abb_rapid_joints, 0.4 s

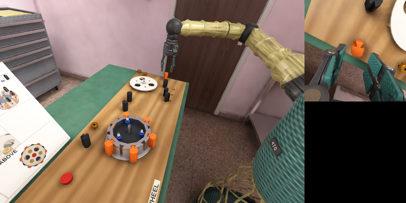R joints 122 73 61 110 100 90 -68, 649 -470 90, 0 1 -100, 98 21 0, 44. Torso joints 509. Camera 518 389 463, 18 -78 -60, -95 -30 10
MoveAbsJ [122.3,73.2,61.5,109.6,99.7,89.5,-68.2], vmax, fine, tool0;
g_MoveTo 44.2;
Set_torso [509.2];

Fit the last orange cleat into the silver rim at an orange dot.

MoveAbsJ [121.0,73.5,60.5,110.0,98.5,87.5,-70.2], vmax, fine, tool0;
